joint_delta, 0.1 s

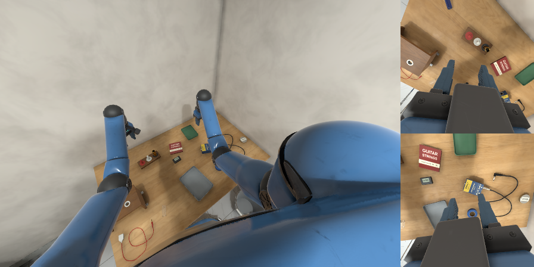R joints 10 35 83 1 -108 -24, 649 -315 1118, 19 -2 -98, 23 -97 6, 42. L joints -10 46 65 -6 -106 45, 689 127 1126, 9 9 -99, 59 -80 -2, 50. Torso joints 830. Base. Camera 99 -35 1751, 56 -28 -78, -45 -89 0

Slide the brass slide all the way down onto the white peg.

R452533471501509529500 L531520480485507515500 B500500500
